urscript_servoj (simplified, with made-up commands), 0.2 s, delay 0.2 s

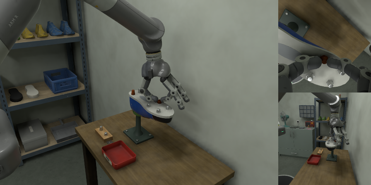R joints -11 36 -13 88 -16 60 42, 692 -20 224, 9 -14 -99, 52 -84 16, 9, tips 0 -18 158, 30 103 173, 0 14 160, -30 95 176. Torso joints 747. Camera 128 -649 644, 54 73 -41, 81 -59 0
servoj([-0.1944, 0.6359, -0.2349, 1.5383, -0.2762, 1.0403, 0.7414])
rq_move(240)
set_thumb([0.000, -0.018, 0.158])
set_index([0.030, 0.103, 0.173])
set_middle([0.000, 0.014, 0.160])
set_ring([-0.030, 0.095, 0.176])
set_torso([0.747])

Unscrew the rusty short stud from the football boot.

servoj([-0.2859, 0.7059, -0.3693, 1.4492, -0.2413, 1.1885, 1.1533])
rq_move(222)
set_thumb([0.000, -0.023, 0.158])
set_index([0.030, 0.114, 0.165])
set_middle([0.000, 0.019, 0.160])
set_ring([-0.030, 0.111, 0.168])
